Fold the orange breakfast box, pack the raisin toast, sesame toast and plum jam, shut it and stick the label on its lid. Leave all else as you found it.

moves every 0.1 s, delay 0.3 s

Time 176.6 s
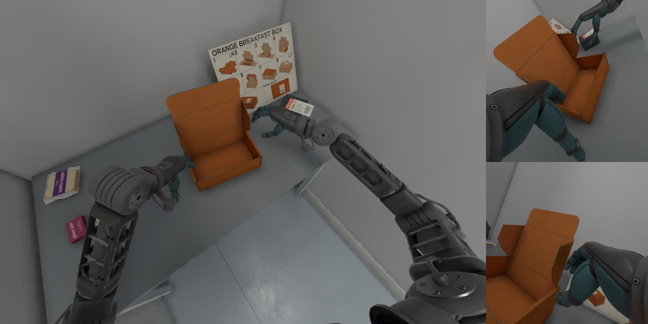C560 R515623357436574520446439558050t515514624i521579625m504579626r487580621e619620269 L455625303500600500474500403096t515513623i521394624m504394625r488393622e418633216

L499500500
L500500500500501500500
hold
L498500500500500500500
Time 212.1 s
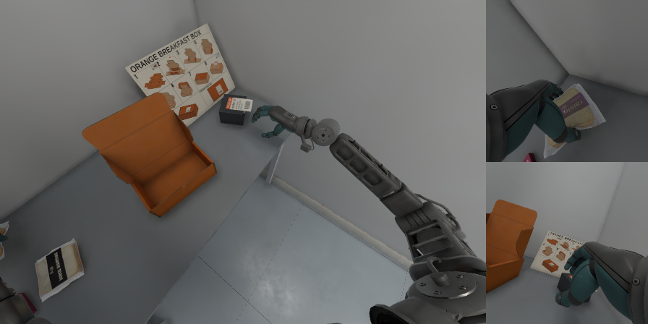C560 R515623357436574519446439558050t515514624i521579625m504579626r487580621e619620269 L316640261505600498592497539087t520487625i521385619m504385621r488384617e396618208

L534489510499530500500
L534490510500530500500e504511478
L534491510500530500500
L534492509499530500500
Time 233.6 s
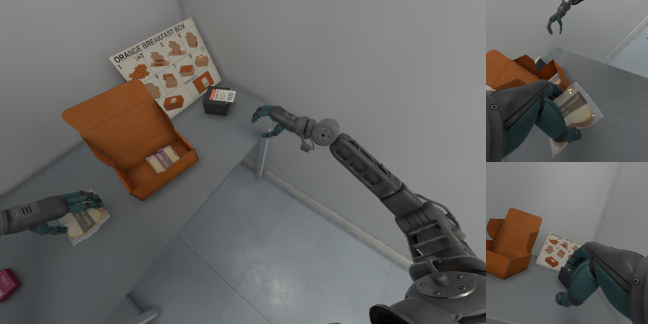C560 R515623357436574520446439558049t515514624i521579625m504579626r487580621e619620270 L384630278493600504428497431086t520486625i521384619m504385620r488385617e391619187

L539495527e511506528
L537496530e512504530
L535497533
L533498535
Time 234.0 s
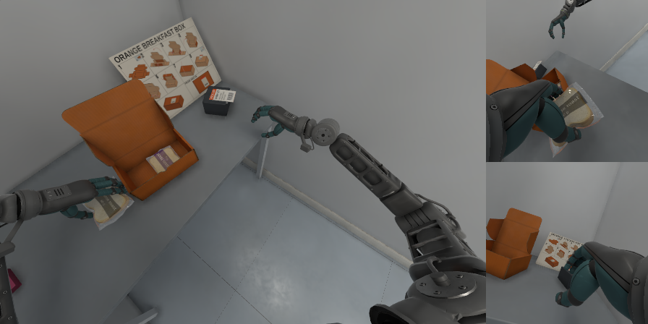C560 R515623357436574520447439558049t515514624i521579625m504579626r487580621e619620270 L400627288494600503428498430086t520486625i521384619m504385620r488385617e394621197

L532500537
L530500537
L527501538
L523501538
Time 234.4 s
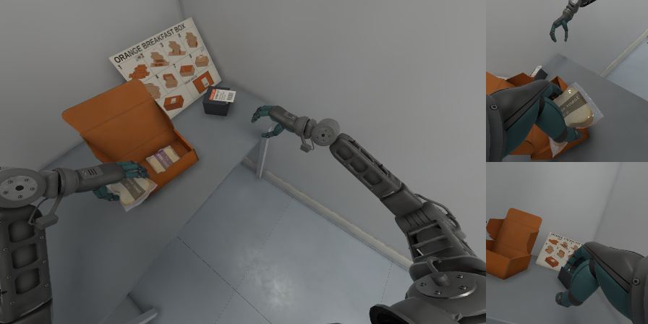C560 R515623357436574520446439558049t515514624i521579625m504579626r487580621e619620269 L414626301494600503428498431086t520486625i521384619m504385620r488385617e399621210

L514502537
L506502536
L498503535
L494503534
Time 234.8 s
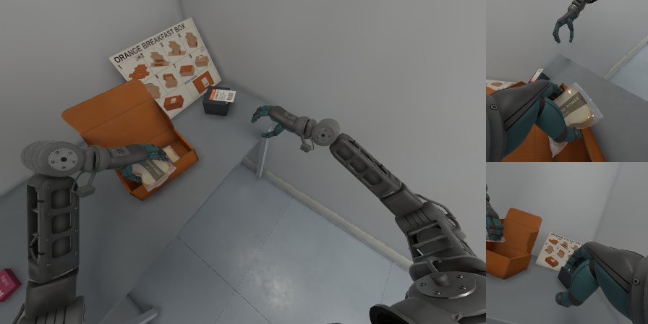C560 R515623357436574520447439558049t515514624i521579625m504579626r487580621e619620269 L425627316494600503428498431086t520486625i521384619m504385620r488385617e405618223

L492503533
L492503531
L495502521
hold
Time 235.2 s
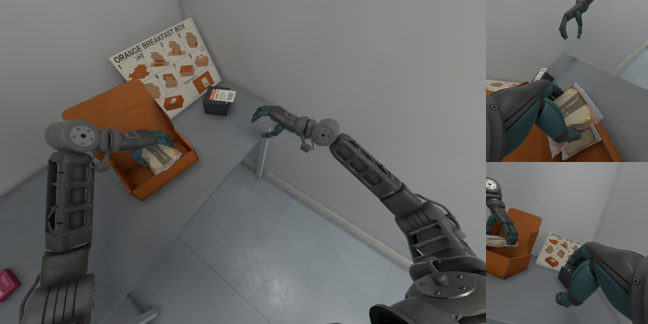C560 R515623357436574520447439558049t515514624i521579625m504579626r487580621e619620269 L424628330494600503428498431086t520486625i521384619m504385620r488385617e409612234

hold
hold
hold
hold
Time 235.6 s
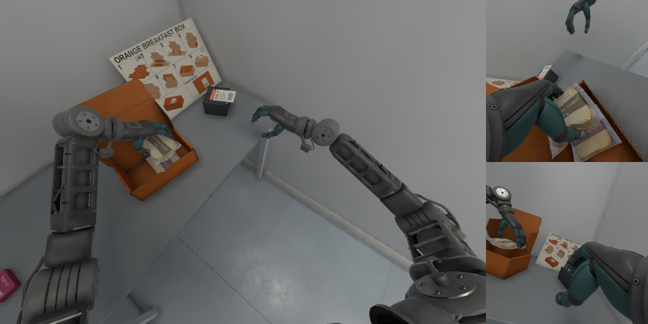C560 R515623357436574520447439558049t515514624i521579625m504579626r487580621e619620269 L423629337494600503428498431086t520486625i521384619m504385620r488385617e411608238

hold
hold
hold
hold
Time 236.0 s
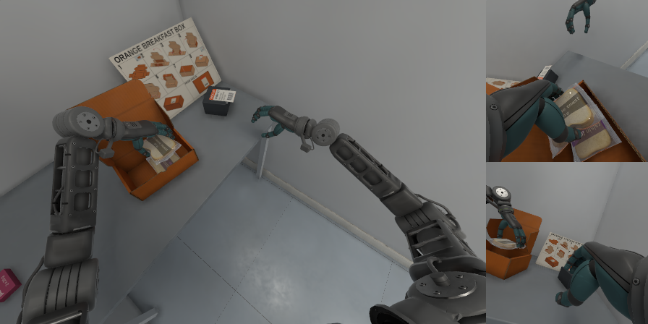C560 R515623357436574519447439558049t515514624i521579625m504579626r487580621e619620269 L423629337494600504428498431086t520486625i521384619m504385620r488385617e411608237

hold
L499511501
L498522501
L499532500
L500532500501500500500
L500531500
L500525500
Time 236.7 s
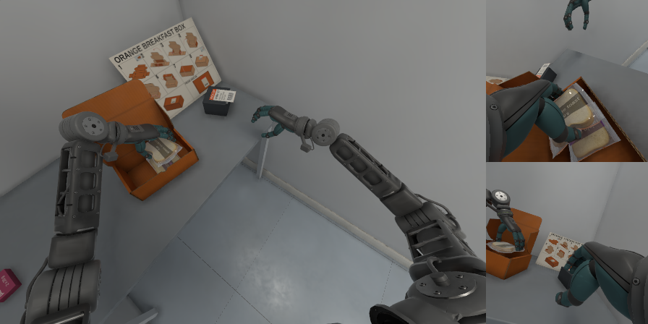C560 R515623357436574519447439558049t515514624i521579625m504579626r487580621e619620269 L422636337494600504428498431086t520486625i521384619m504385620r488385617e412611236

L500519501
L500513500
L500507500
hold
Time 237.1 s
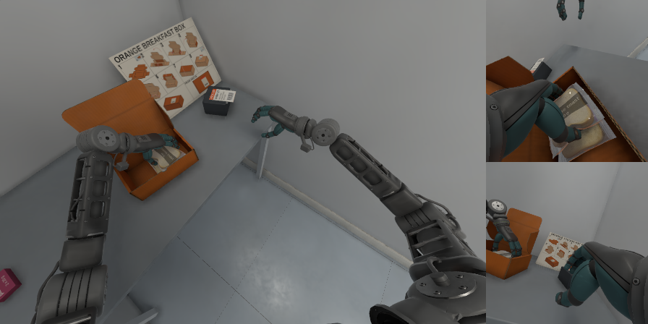C560 R515623357436574519446439558049t515514624i521579625m504579626r487580621e619620269 L422647337494600504428498431086t520486625i521384619m504385620r488385617e413615234

hold
hold
Lt496513500i500519507m500518505r500519505
Lt494532496i500512506m500510505r500510505
Lt494543486i500500499m500499499r500497499
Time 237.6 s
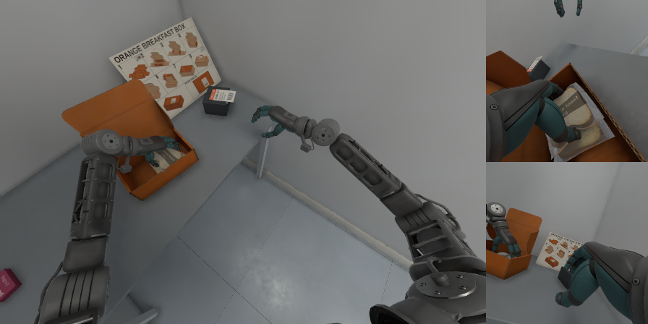C560 R515623357436574520447439558049t515514624i521579625m504579626r487580621e619620269 L422649337494600504428498431086t520486625i521384619m504385620r488385617e414615234

Lt495530485i500491495m500489495r500487495
Lt495512491i500490493m500490494r500489494
Lt500497501i500494496m500494497
Lt500493505
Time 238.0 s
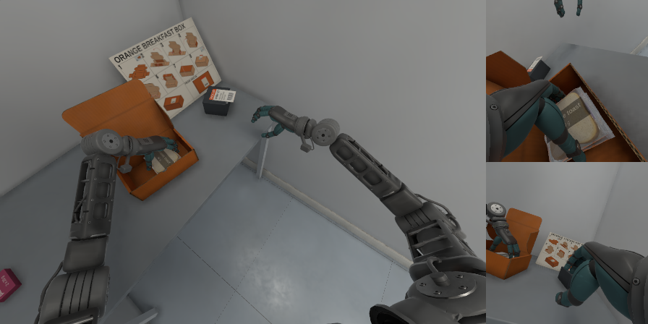C560 R515623357436574519447439558049t515514624i521579625m504579626r487580621e619620269 L422648337494600504428498431096t513528614i521390621m504388622r488387618e414615234

Lt503495503
Lt503498501
hold
Lt501499500
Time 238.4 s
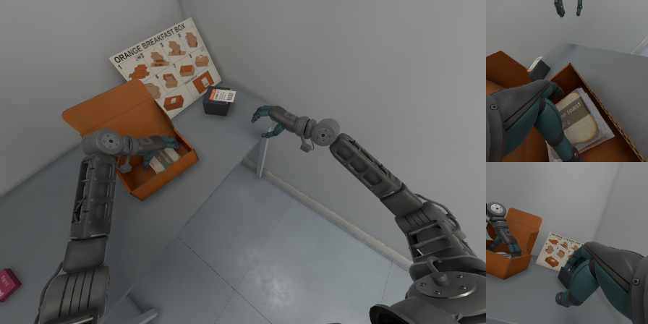C560 R515623357436574519447439558049t515514624i521579625m504579626r487580621e619620269 L422648337494600504428498431096t513524617i521384617m504383619r488382615e414615234

L500500501
hold
hold
L501500500
hold
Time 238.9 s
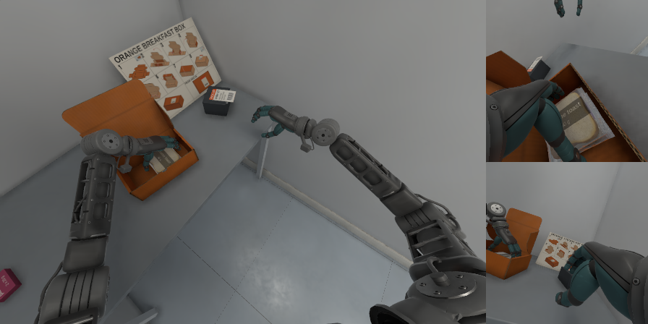C560 R515623357436574519447439558049t515514624i521579625m504579626r487580621e619620269 L422648338494600504428498431096t515523617i521384617m504383619r488382615e414615234

hold
hold
L500500501
hold
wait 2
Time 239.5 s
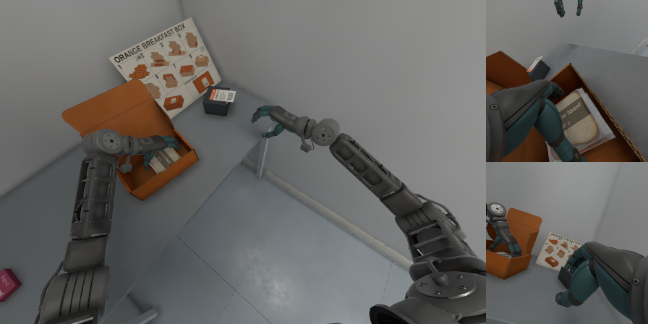C560 R515623357436574519447439558049t515514624i521579625m504579626r487580621e619620269 L423648338494600504428498431096t515523617i521384617m504383619r488382615e414615234

L500490499t500493505i500508506m500511507r500510506
L500478499t500489506i500509506m500512506r500511507
L501464495i500511506m500511505r500511506
L505458488499500500500t500493503r500504502
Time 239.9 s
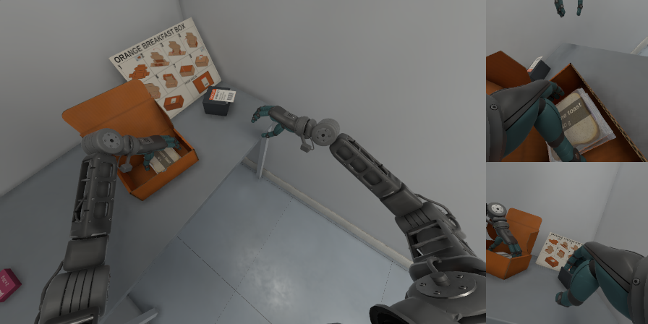C560 R515623357436574519446439558049t515514624i521579625m504579626r487580621e619620269 L423648338494600504428498431096t515522618i521385618m504385620r488384616e414615235

L510459474t500494502i500503501m500501500r500502500
L512467462499499499500t500483504i500507502m500503500r500501500
L501480453499492499500t500497501i500499500m500502500
L486490450499484498500t500504499i500499500m500500501
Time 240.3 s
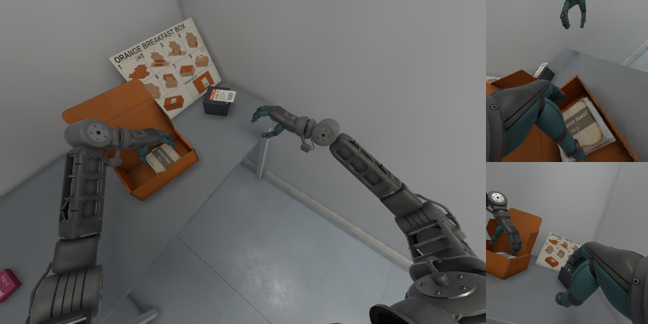C560 R515623357436574519447439558050t515514624i521579625m504579626r487580621e619620269 L424632333494600504428498430096t515511623i521395624m504395625r488394622e410613233

L472499450499479497500m500499500
L467502452499477497500m500499500
L464503454499476497500e488516450
L464503455499475497500e491514451
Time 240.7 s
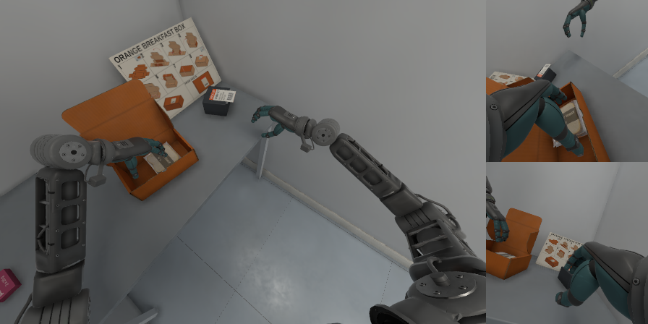C560 R515623357436574519447439558050t515514624i521579625m504579626r487580621e619620269 L420626314495600503442499419096t515509624i521396625m504396626r488395622e403621217

L463504455499475497500e493510451
L462505457499476498500e494507452
L459506460499477499500e496504455
L457508462499478500500e498503459
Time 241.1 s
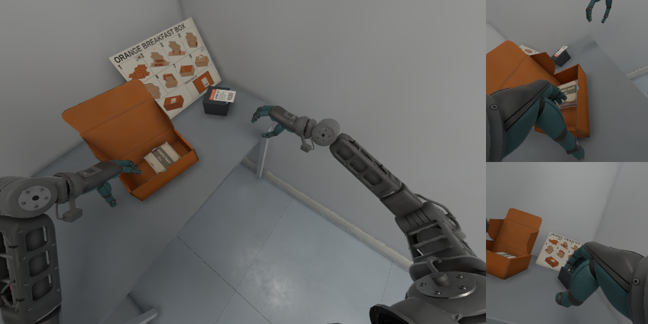C560 R515623357436574519446439558049t515514624i521579625m504579626r487580621e619620269 L406627295499600501473500404096t515510624i521396625m504396625r488395622e399626197

L455509465499479501500
L457510468499481502500
L472506480499488501500
L488503492
